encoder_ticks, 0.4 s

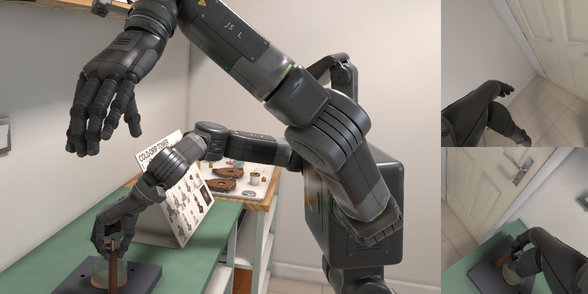R joints 106 -7 -92 70 61 -78 75, 574 150 133, 4 0 -100, 100 9 4, 11, tips 15 33 124, 24 58 126, 7 60 125, -11 43 56, -22 42 51. L joints 151 40 -111 51 75 -108 55, 519 483 466, 0 0 -100, -47 -88 0, 96, tips 15 12 123, 21 -106 124, 4 -106 125, -13 -107 122, -28 -104 102. Torso joints 201. Base. Camera 404 1067 597, -5 -97 -23, -100 4 6
3259,1972,999,2841,2743,1158,2903,11,15,33,124,24,58,126,7,60,125,-11,43,56,-22,42,51,3764,2504,781,2627,2903,815,2668,96,15,12,123,21,-106,124,4,-106,125,-13,-107,122,-28,-104,102,201,0,0,2048

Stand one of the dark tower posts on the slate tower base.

3261,1971,1000,2838,2744,1157,2901,15,15,32,125,24,61,126,7,62,125,-11,43,55,-21,41,52,3764,2504,781,2627,2903,815,2668,96,15,12,123,21,-106,124,4,-106,125,-13,-107,122,-28,-104,102,201,0,0,2048
